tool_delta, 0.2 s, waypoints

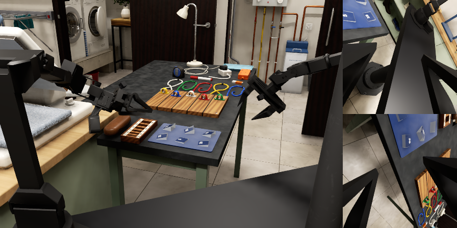R 265 407 1016, -58 76 29, -72 -64 27, 66. L -77 346 848, 88 46 12, 35 -45 -82, 66. Camera 1391, 0 38 92, 100 0 0

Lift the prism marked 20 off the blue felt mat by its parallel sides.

R502513517504499464500 L500500500
